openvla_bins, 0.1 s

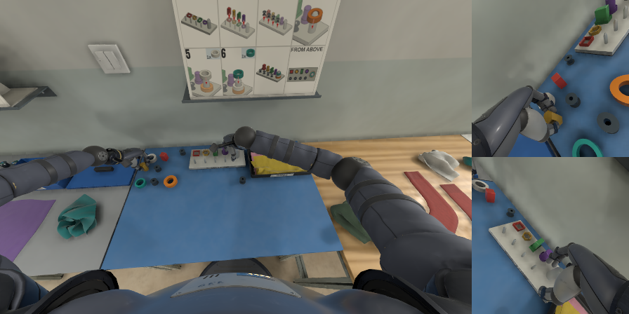R -25 -15 711, -1 61 79, -37 -74 56, 48, tips 15 15 124, 24 78 126, 6 78 125, -10 40 66, -21 39 60. L -444 42 758, 0 62 79, -30 75 -59, 17, tips 15 -30 124, 23 -61 124, 5 -63 125, -10 -41 57, -21 -41 51. Base. Head 0 52. Camera 657, 0 -62 -79

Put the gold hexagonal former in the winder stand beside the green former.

133 135 123 128 129 128 127 128 128 128 128 128 128 128 128 128 128 128 128 128 128 128 128 128 128 128 128 128 5 128 128 128 128 128 128 128 128 128 128 128 128 128 128 128 128 128 128 128 128
